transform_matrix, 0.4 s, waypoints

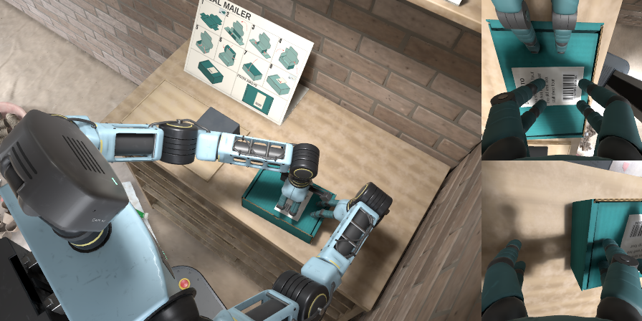R 567 -157 868, -8 20 -98, -34 92 21, 112, tips 18 -66 131, 19 66 131, -19 66 131, -19 -66 131. L 502 -40 900, -4 -2 -100, -93 -36 5, 46, tips 19 31 131, 19 -31 131, -19 -31 131, -19 31 131. Base. Camera 117 -311 1989, 28 38 -88, 79 -61 -1
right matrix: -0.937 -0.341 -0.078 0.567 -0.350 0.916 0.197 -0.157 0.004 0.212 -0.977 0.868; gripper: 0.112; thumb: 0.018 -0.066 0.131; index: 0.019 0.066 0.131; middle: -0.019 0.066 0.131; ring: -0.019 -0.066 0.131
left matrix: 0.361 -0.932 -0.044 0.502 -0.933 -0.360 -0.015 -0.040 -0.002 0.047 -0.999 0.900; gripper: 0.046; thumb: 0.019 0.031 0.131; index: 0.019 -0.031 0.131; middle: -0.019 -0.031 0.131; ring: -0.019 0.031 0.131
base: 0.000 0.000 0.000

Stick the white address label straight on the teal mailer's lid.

right matrix: -0.938 -0.338 -0.076 0.567 -0.346 0.919 0.188 -0.157 0.007 0.202 -0.979 0.866; index: 0.019 0.066 0.132; middle: -0.019 0.060 0.134
left matrix: 0.360 -0.933 -0.022 0.514 -0.933 -0.360 -0.007 -0.036 -0.002 0.023 -1.000 0.897; gripper: 0.030; thumb: 0.019 0.023 0.130; index: 0.019 -0.020 0.129; middle: -0.019 -0.020 0.129; ring: -0.019 0.019 0.129
